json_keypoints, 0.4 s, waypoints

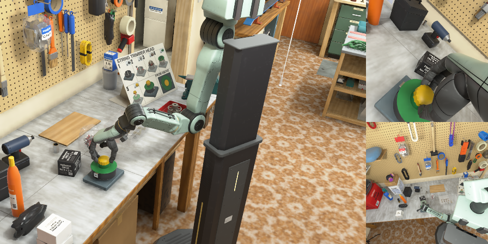R 126 499 105, 0 0 -100, 77 64 0, 39, tips 14 26 148, 32 84 150, 8 85 150, -13 52 67. Base. Camera -1136 1157 1128, 66 -56 -50, -60 -80 10
{"arm": {"points": [125.9, 498.2, 224.5, 103.0, 479.6, 104.5, 148.4, 517.4, 104.6], "thumb": [14.0, 26.2, 148.2], "index": [31.6, 83.8, 150.0], "middle": [8.3, 84.9, 149.9], "ring": [-13.5, 52.1, 67.2]}, "base": [0.0, 0.0, 0.000]}

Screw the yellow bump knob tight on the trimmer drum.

{"arm": {"points": [126.7, 498.5, 225.4, 106.1, 491.8, 105.5, 146.4, 504.6, 105.3], "thumb": [26.0, 39.8, 146.1], "index": [30.2, 77.7, 147.9], "middle": [7.8, 80.2, 148.0], "ring": [-13.4, 52.2, 66.7]}, "base": [0.1, 0.0, 0.000]}
